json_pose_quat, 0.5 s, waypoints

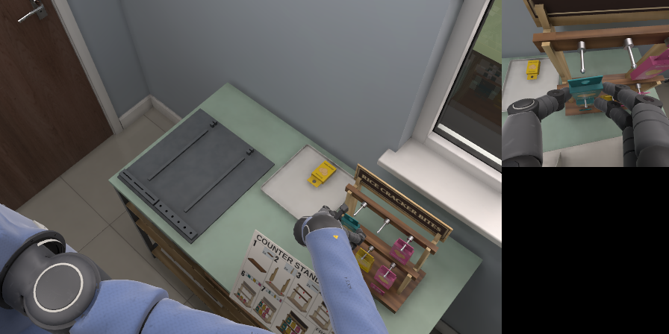R 677 -552 262, 60 -20 -78, -35 -93 -3, 43, tips 0 -34 176, 15 36 178, -15 26 176. Base. Camera 19 -694 1620, 43 31 -85, 52 -85 -4
{"arm": {"position": [0.677, -0.552, 0.262], "rotation": [0.046, 0.926, -0.175, 0.331], "gripper": 0.043, "thumb": [0.000, -0.034, 0.176], "index": [0.015, 0.036, 0.178], "middle": [-0.015, 0.026, 0.176]}, "base": [0.000, 0.000, 0.000]}

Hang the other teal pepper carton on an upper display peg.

{"arm": {"position": [0.682, -0.551, 0.262], "rotation": [0.043, 0.926, -0.180, 0.328], "gripper": 0.028, "thumb": [0.000, -0.026, 0.175], "index": [0.015, 0.025, 0.176], "middle": [-0.015, 0.027, 0.176]}}
